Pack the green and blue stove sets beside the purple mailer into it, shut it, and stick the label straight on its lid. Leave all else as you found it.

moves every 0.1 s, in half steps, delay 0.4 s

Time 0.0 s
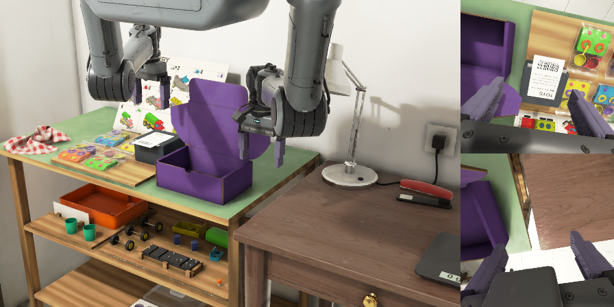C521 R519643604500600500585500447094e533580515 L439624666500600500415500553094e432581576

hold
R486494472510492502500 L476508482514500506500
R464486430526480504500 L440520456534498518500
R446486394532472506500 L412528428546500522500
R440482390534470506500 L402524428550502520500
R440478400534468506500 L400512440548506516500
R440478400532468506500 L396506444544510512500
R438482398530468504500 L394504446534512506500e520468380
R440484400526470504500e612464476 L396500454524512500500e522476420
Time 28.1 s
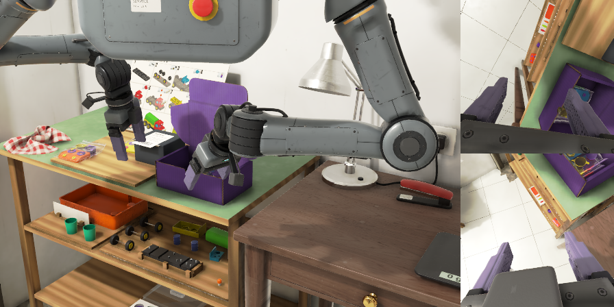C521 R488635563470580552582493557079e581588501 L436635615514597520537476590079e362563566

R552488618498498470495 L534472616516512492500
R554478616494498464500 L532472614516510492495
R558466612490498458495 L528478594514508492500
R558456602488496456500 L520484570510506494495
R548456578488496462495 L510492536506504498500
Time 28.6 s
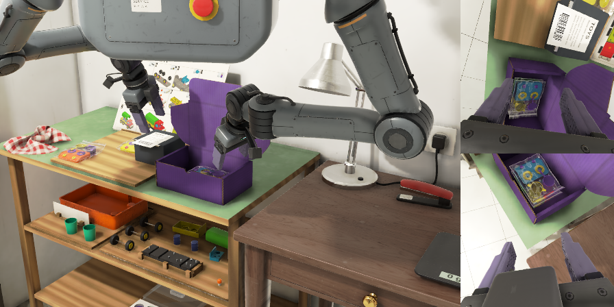C521 R500635594486584553579477557064e582588515 L444628645523592531544462581069e370564575

R532464550490498470500 L502498510502502500495
R516480524494500484495
L500500498500500500495
R500500498500500500497
R500500498 L500500498500500500497
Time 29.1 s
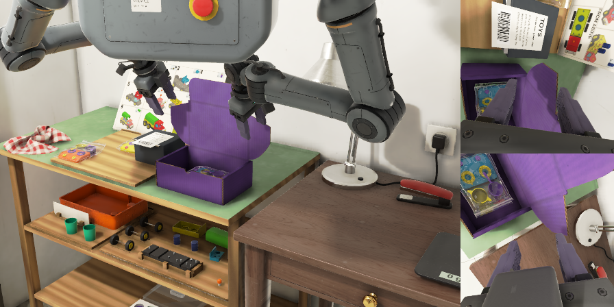C521 R515625621517588544564456563054e574588537 L450623664529588537547453575054e378564584

R504500506 L502502504
R518502534496498502500 L520504534496500502500
R534510560488496504500 L538512560488500508500
R530530552474490510500 L532530554476500516500
R516550522464486516495 L514548524466500522495
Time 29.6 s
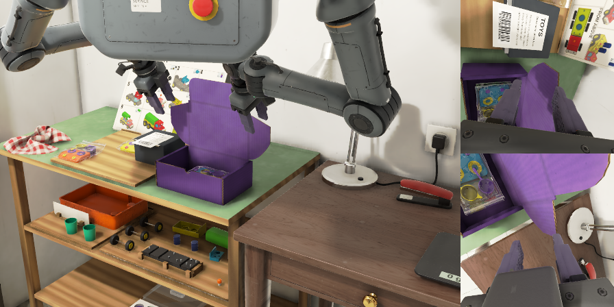C521 R516624623521588543562454563046e573587541 L450624664529588537547453575046e378563584

R502550500464484518500 L502546502466500522500e604452566
R500534496468486518495 L500532498468500520495e600442556
R500522498472488516500 L498520502472500518500e606440544
R498514498478490512495 L496514500478498516495e606446530
R496508496484492508500 L494508496486498512500e586456518
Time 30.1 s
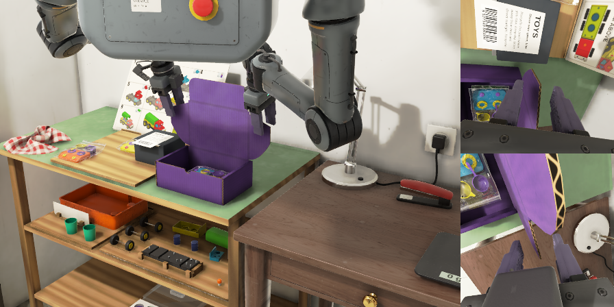C521 R522632632507598521559479578046e547594537 L456633673516598515552479582041e405556603

R498504496492496504500 L494504496494500506495
L496500498498500502500
L498502498498498500495
R500500500500500500495 L500500500500500500500
L500500502500500500495
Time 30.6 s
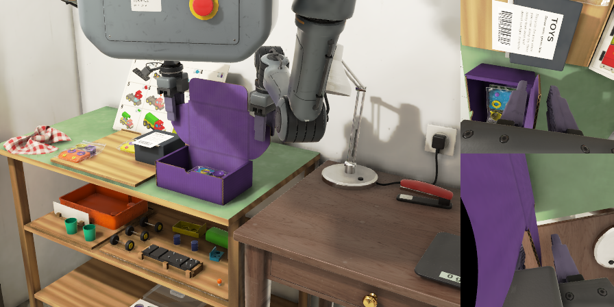C521 R521636632495600503553500585040e536592541 L456636673505600498554499584026e428544610

R500500500500500500495
L500500500500500500495
R500498500500500500495
L500500500500500500497
R500500502500500500495
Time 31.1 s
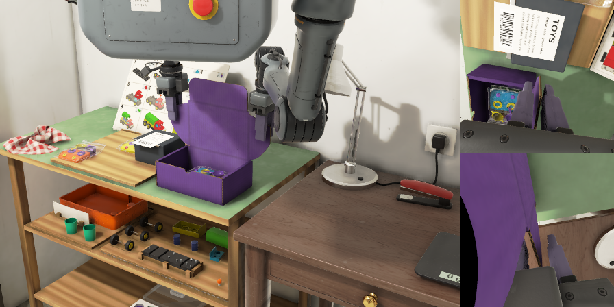C521 R521636632495600503553500585026e536592541 L455636673505600497553500585016e429543610

L500500500500500500497
R500500500500500500495
hold
R500500500500500500497
hold
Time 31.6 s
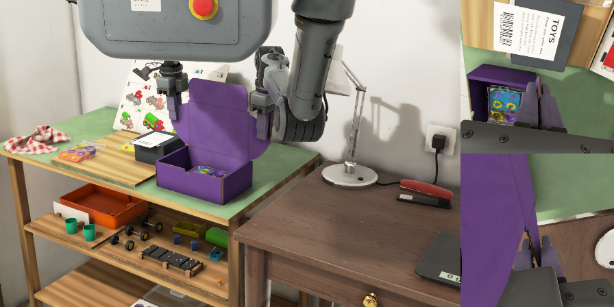C521 R521636632495600503553500585016e536592541 L455636673505600497553500585007e429543611

R500500500500500500497
hold
hold
hold
hold
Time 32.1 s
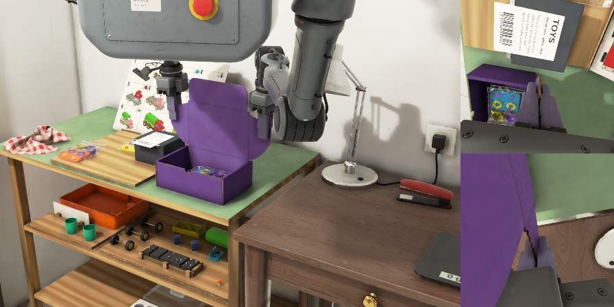C521 R521636632495600503553500585007e536592541 L455636673505600497553500585007e429543611

hold
R502500500
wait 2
R496500494500522500500 L496500492500480500500
R490500486500542500500 L492500482500458500500
R482502482502548500500 L490502476500452500500
R482500482502548500500 L492500478502452498500
R482500486502548500500 L496502478502452498500
R480502488502548500500 L496502478500452498500
R478502490504548500500 L500502476502450498500
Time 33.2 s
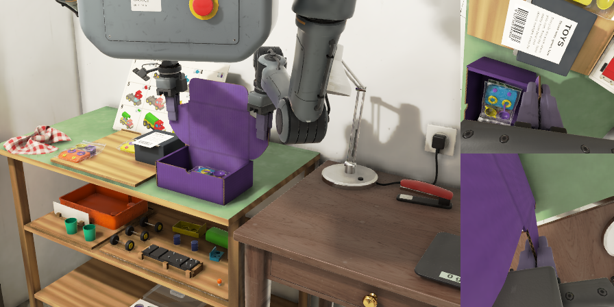C521 R520636630496600504569500572007e537593540 L454636671505600498535500594007e422547609

R478502490504548500500 L502502476502450496500
R476502492504548500500 L502504474502452496500
R476502494504548498500 L504502476502452496500e474522480
R476502496506548500500 L508504476502452494500e470512486
R476504498506548500500 L510504478502452494500e470504488
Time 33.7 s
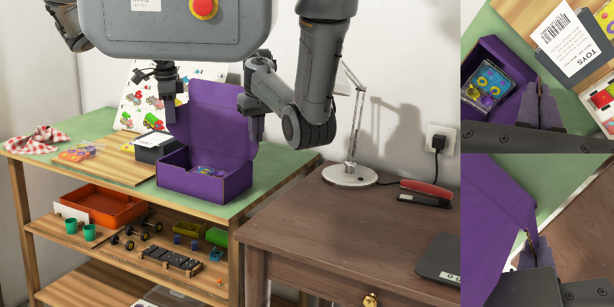C521 R515636626500600508594498533007e540594537 L453636665507600504489497599007e409556603

R476504500508548500500 L510504476502452494500e470502490
R476504502508546500500 L510504478502452492500e474508486
R476504502508546500500 L512506478502452492500e482518480
R476504504510546500500 L514506480504454490500
R476506506512546502500 L516506482504454490500
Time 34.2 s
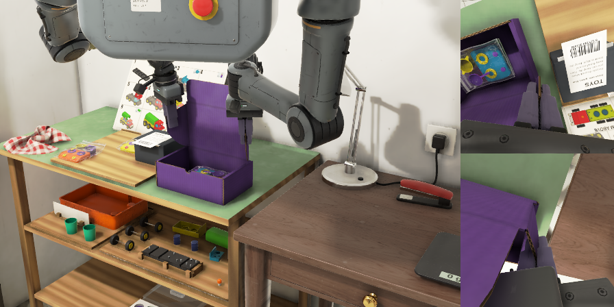C521 R508637625505599512599496487007e544593539 L455637658508599510446496584007e401561598

R476506506514544500500 L514508482506456488500
R480512496522526492500 L506514482516474484500
R484520488530506484500 L494522482526492480500e428532424
R484526480532500480500 L490528478532500478500
R486528482532498478500 L490530480534502478500
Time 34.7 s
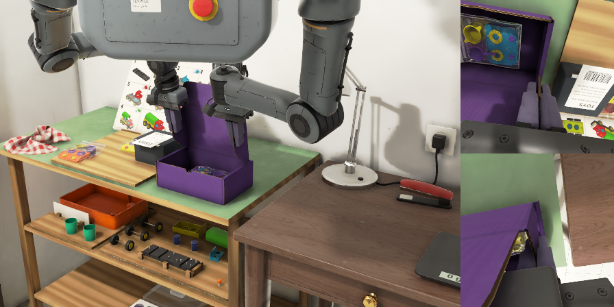C521 R502638625512598518583501444007e544591544 L458638653511598519414500551007e395566592

R490528486532498478500 L492530484532502480500
R492530488532498478500 L494530486532502480500
R492532490534498478500 L494532488534502480500
R494530494532498480500 L494530490532502482515
R496518498518498488500e472486520 L494518492520502490500
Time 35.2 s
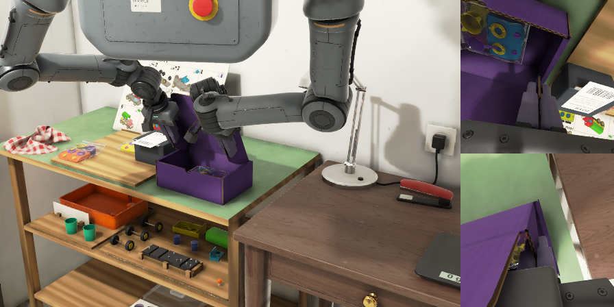C521 R498645622528586543579505439007e551588552 L456644649527585545410505544007e378572573

Re492494508 L498506498508502498500
R500500504500500498500
R500500500
hold
hold
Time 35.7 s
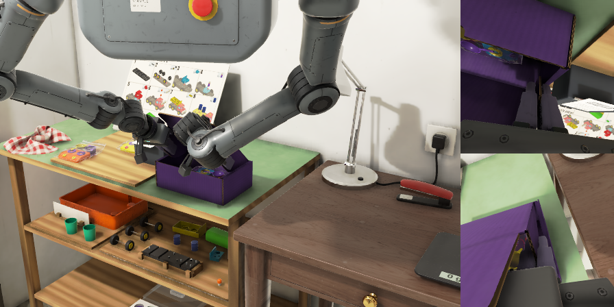C521 R497651620540567563580508441007e545581562 L455651646539567563412508546022e370574560

hold
L484474476
L470448450500502500518
L468440442504508508500
L480440444510516516500
L494440448516532528500
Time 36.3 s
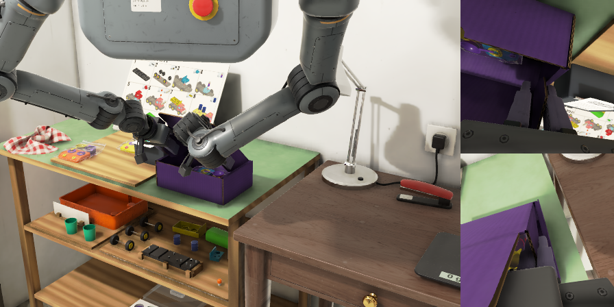C521 R497651620540567563580507441007e545581563 L455651646539567563412507547022e370574560

L502442450522544538500
L506446454526550544500
L510452458528550546500
L518458466526548544500e490478512
L528464470524546542500e498488516
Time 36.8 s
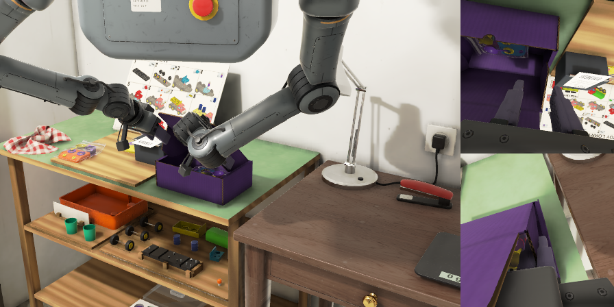C521 R497651620540567562580507441007e545581563 L449633630539568562422488562040e354560555

L536468476524546540500
L544474478524546540500
L548476484524544540500
L548480488524544540500
L546482488524546540500
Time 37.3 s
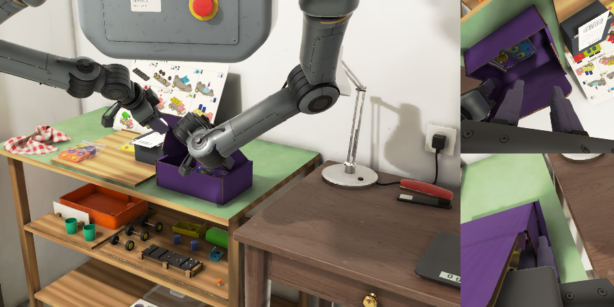C521 R497651620540567562580507441007e545581562 L454621620539569561471446579040e352555558

L542482490522542538500
L526488494514526524500
hold
hold
hold
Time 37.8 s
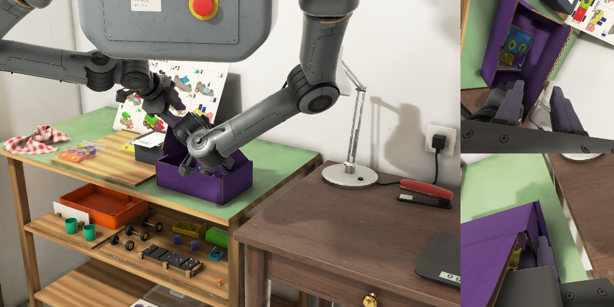C521 R497651620540567562580507441007e545581562 L466616616538570560523430567040e358560563

hold
L508520516500502500495
L516536532502502498500
L520534532502502498495
R500500500500500500515 L514526520
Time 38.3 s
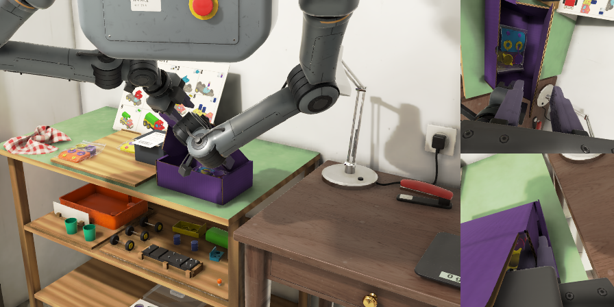C521 R497651620540567562580507441007e545581562 L469614615538571560538429560040e361562565

L506512512
L502504504500500500495
L500500500
L500500498500500500495
L500500498500500500495
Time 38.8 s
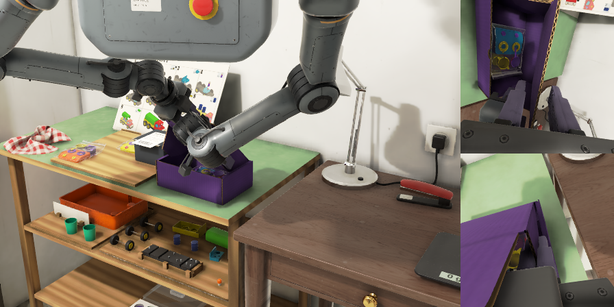C521 R497651620540567562580507441007e545581562 L473622622539570560538428558035e365565567

L500500498500500500495
L500500500500500500495
L500502500498500500495
L500502500500500500495
L500500500500500500495
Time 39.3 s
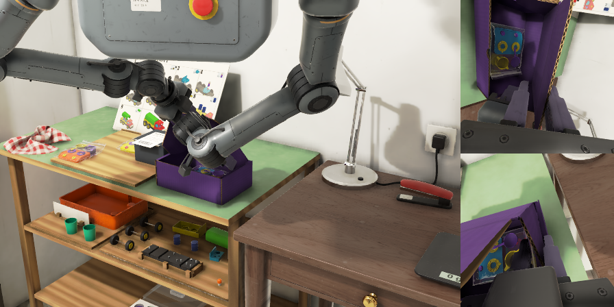C521 R497651620540567562580507441022e545581562 L473621622539570560538428558025e365566567

L500500498500500500495
L500500500500500500495
L498502500500500500496
hold
R500500500 L500502500500500500497
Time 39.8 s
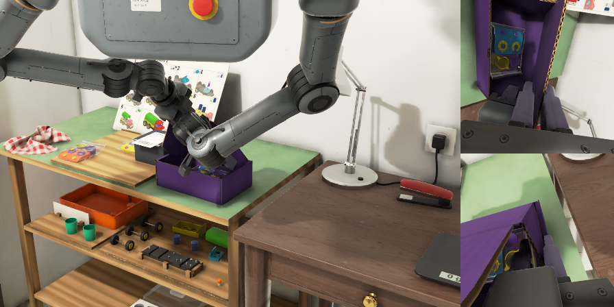C521 R497651620540567562580507441022e545581562 L473621622539570560538428558012e365566567

L500500500
hold
R498496498500496500500
R486480484500478500500e532482524 L500500498498500500497
R480464466500460500500e556466540
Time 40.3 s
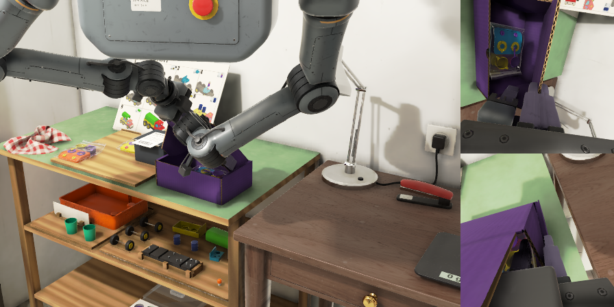C521 R497651620540567562580507441022e545581562 L473622622540569560538428558002e365566567

R490464458492456502500e574474520
R500472460482458502500e590496480 L500502500500500500504
R512482466474468500500e598522436
R526492474468478500500e586542398
R532496480466482500495
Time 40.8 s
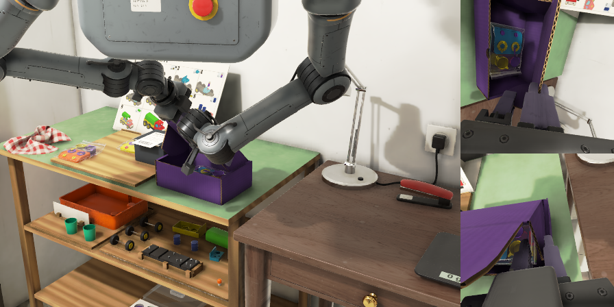C521 R494646615527567569591507458022e551577567 L473621622540570560538428558002e365566567

R536496484468482500500
R536496490470484500495
R536496492470486500500
R536496496472482498495
R538496518476470494495
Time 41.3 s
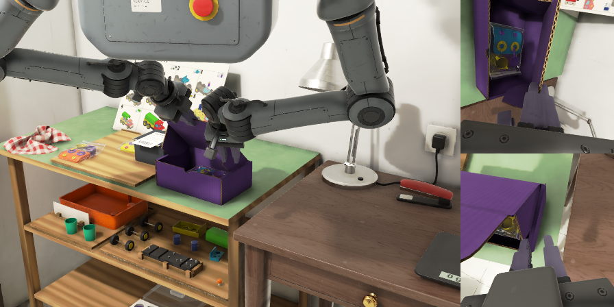C521 R501642606509587549599499484022e573587539 L473621622540570560538428558002e365566567

R538496544480458492496
R532498576488450492497
R524500596498446492497
R512504598500446492500
R500508590500450492497
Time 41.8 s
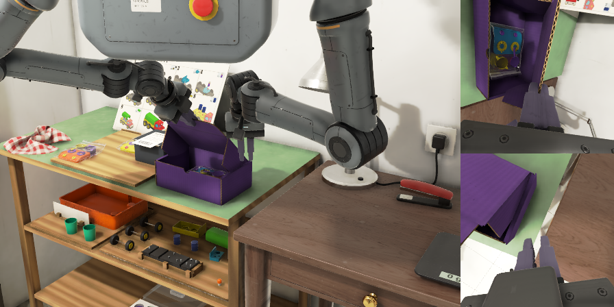C521 R510641608503596529600495506008e561595519 L473622622540570560538428558002e365566567

R480516580500456492500
R466522572500460492500
R460526566500462494500
R456526562500464494500
R456526560500464494500
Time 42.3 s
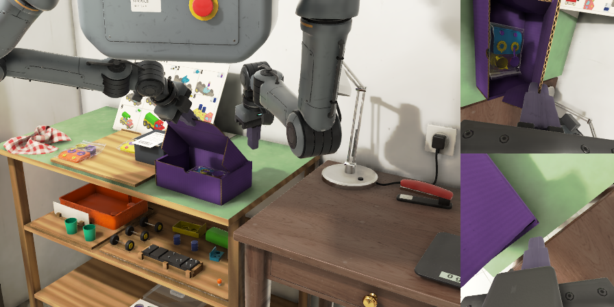C521 R513643632497597525584489553000e542596530 L473621622540570560538428558002e365566567

R460528556500466494500 L502502498502500498500
R478536532500480498500 L502506496512500490500e498512478
R494546508 L498510492524500484500
R500542490 L496514490530500480500
R496520488 L494514494536498476500
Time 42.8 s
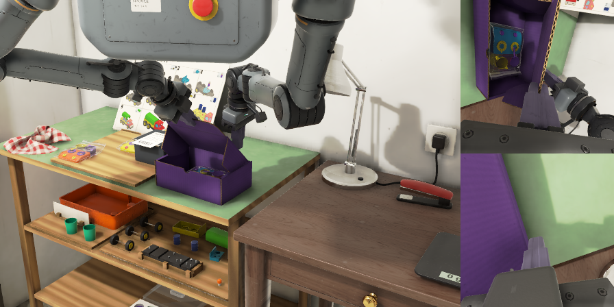C521 R500651652495597522556485581000e535585556 L473622622540569561538428558002e365566567

R494506490 L494514498540498474500
L496514496540500474500
L498516498540498474500
L500516502540498474500
L502518502540498474500
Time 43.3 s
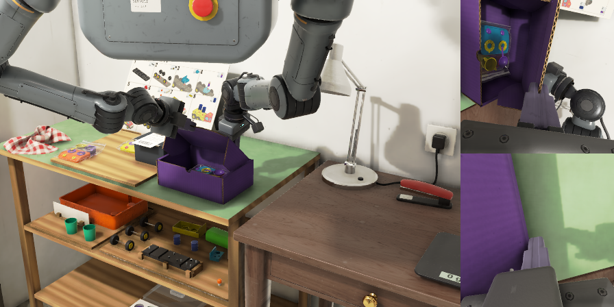C521 R499659651494597522554485583000e534584558 L472625620550541576522409534002e366572556

L502518504538498474500
L502518506538498474500
L504516510538498474500
L506514510536498476500
L506512512534498478500e634544464
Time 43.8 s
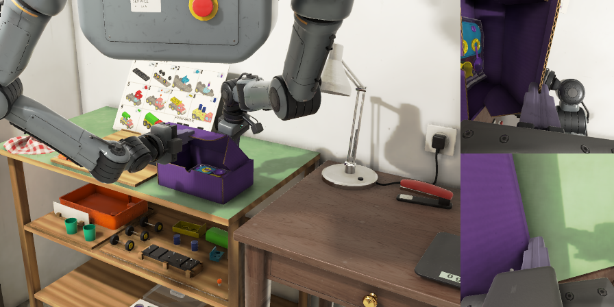C521 R499659651494597522554484583000e535584558 L472630619555497583498400498002e378584549

L506512510530498482518e648534462
L504514502514496490500e604516478
L502510498502496496500e542504492
hold
hold
